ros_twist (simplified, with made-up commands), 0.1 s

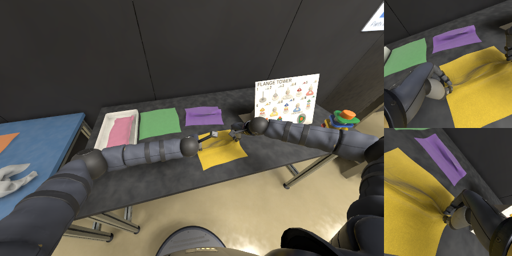R 547 -312 25, -1 -9 -100, 99 13 -2, 0, tips 13 35 124, 17 48 125, 7 45 63, -10 43 56, -22 42 51. L 511 -110 27, 3 -37 -93, -99 -14 2, 0, tips 13 -40 123, 17 -54 125, 7 -45 63, -10 -43 56, -22 -42 50. Base. Head -8 46. Camera 130 -12 580, 69 -10 -72, -14 -99 0

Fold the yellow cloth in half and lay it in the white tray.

right_twist: {linear: {x: 0.001, y: 0.008, z: 0.047}, angular: {x: 0.00, y: 0.00, z: 0.00}}
right_gripper: {position: 0.000}
right_thumb: {thumb_x: 0.000, thumb_y: 0.000, thumb_z: 0.000}
right_index: {index_x: 0.000, index_y: 0.000, index_z: 0.000}
right_middle: {middle_x: 0.000, middle_y: 0.000, middle_z: 0.000}
right_ring: {ring_x: 0.000, ring_y: 0.000, ring_z: 0.000}
right_little: {little_x: 0.000, little_y: 0.000, little_z: 0.000}
left_twist: {linear: {x: 0.000, y: -0.001, z: 0.037}, angular: {x: 0.00, y: 0.00, z: 0.00}}
left_gripper: {position: 0.000}
left_thumb: {thumb_x: 0.000, thumb_y: 0.000, thumb_z: 0.000}
left_index: {index_x: 0.000, index_y: 0.000, index_z: 0.000}
left_middle: {middle_x: 0.000, middle_y: 0.000, middle_z: 0.000}
left_ring: {ring_x: 0.000, ring_y: 0.000, ring_z: 0.000}
left_little: {little_x: 0.000, little_y: 0.000, little_z: 0.000}
cmd_vel: {linear: {x: 0.000, y: 0.000}, angular: {z: 0.00}}
head: {pan: 0.00, tilt: 0.00}
